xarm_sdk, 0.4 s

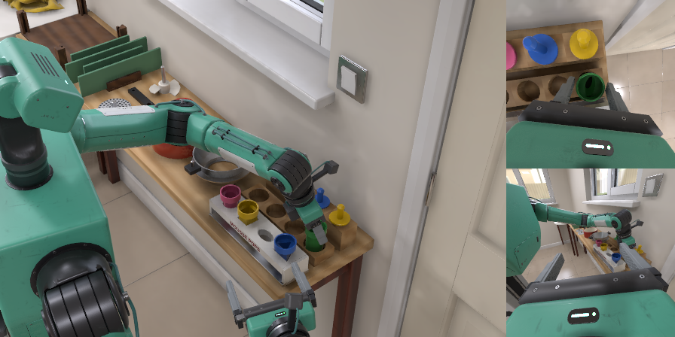R 381 -262 288, 16 98 -7, 98 -15 9, 110. L 637 -13 81, 34 -4 -94, -9 -100 1, 61. Camera 18 -1002 1238, 32 69 -64, 91 -42 0
right.set_servo_cartesian([381.4, -262.2, 287.9, 127.2, -83.4, 133.8])
right.set_gripper_position(850)
left.set_servo_cartesian([637.4, -12.6, 81.0, 179.6, -20.1, -4.9])
left.set_gripper_position(474)

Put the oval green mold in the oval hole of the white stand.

right.set_servo_cartesian([381.2, -262.2, 288.0, 127.1, -83.3, 133.9])
left.set_servo_cartesian([637.5, -12.8, 81.1, 179.6, -20.2, -4.9])
left.set_gripper_position(365)
